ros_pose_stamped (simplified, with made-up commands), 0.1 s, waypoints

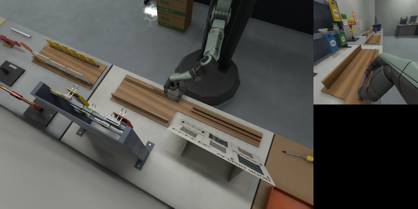R 573 -30 36, 64 2 -77, 6 -100 2, 28, tips 20 23 148, 20 87 150, 8 52 86, -13 48 77. Base. Camera 972 217 997, -30 -28 -91, -53 85 -8
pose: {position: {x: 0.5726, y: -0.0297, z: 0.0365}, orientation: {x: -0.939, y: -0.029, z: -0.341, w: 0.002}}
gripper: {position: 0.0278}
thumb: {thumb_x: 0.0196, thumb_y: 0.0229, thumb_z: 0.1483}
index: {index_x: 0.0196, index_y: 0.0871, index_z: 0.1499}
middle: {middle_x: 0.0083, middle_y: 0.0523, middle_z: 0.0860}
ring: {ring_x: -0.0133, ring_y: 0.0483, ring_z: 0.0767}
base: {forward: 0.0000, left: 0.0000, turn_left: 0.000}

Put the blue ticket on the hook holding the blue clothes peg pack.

pose: {position: {x: 0.5726, y: -0.0297, z: 0.0424}, orientation: {x: -0.939, y: -0.028, z: -0.342, w: 0.002}}
gripper: {position: 0.0134}
thumb: {thumb_x: 0.0206, thumb_y: 0.0359, thumb_z: 0.1462}
index: {index_x: 0.0216, index_y: 0.0741, index_z: 0.1479}
middle: {middle_x: 0.0083, middle_y: 0.0523, middle_z: 0.0820}
ring: {ring_x: -0.0133, ring_y: 0.0483, ring_z: 0.0737}
base: {forward: -0.0006, left: 0.0000, turn_left: 0.001}
